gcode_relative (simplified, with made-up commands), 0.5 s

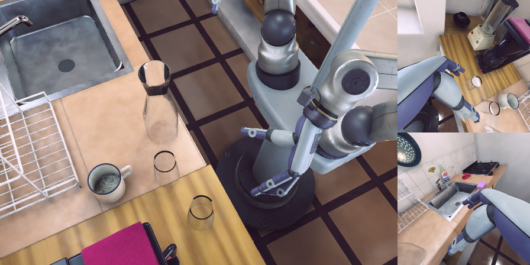R 312 -245 232, 67 27 -69, 31 -95 -7, 106, tips 16 -12 136, 28 115 137, 6 116 138, -18 116 134. L 428 217 221, 62 -47 -62, -21 -87 44, 106, tips 17 12 136, 28 -115 137, 6 -116 138, -18 -116 134. Camera 681 416 893, -24 -41 -88, -88 47 2

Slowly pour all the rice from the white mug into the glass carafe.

T2 G91 G1 X101.6 Y-42.4 Z-20.2 A10.3 B-2.5 C-11.2 S105.6
